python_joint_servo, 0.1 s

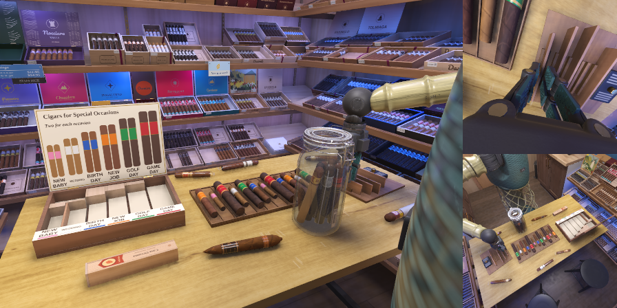R joints 99 91 64 113 83 75 -147, 537 -598 807, -1 0 -100, -17 -98 0, 14. Torso joints 635. Base. Camera 156 228 1189, 70 -62 -36, -66 -76 1
arm.servo_j([1.735, 1.584, 1.112, 1.964, 1.454, 1.307, -2.570])
arm.gripper.move(0.014)
torso.move(0.635)
base.move(0.000, 0.000, 0.000)

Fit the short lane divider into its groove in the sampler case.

arm.servo_j([1.723, 1.576, 1.095, 1.956, 1.445, 1.277, -2.568])
